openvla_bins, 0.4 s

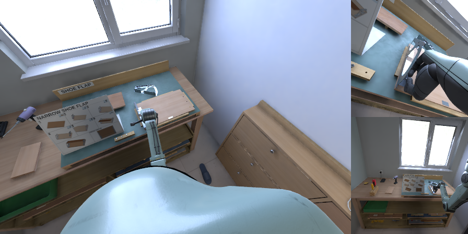R -210 41 949, -5 60 80, -31 -77 56, 0, tips 22 44 129, 25 65 131, 8 53 79, -13 50 70. Base. Head -26 54. Camera 863, 0 -59 -80

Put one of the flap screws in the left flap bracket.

128 129 129 128 128 128 0 128 128 128 128 128 128 128 128 128 128 128 128 128 128 128 128 128
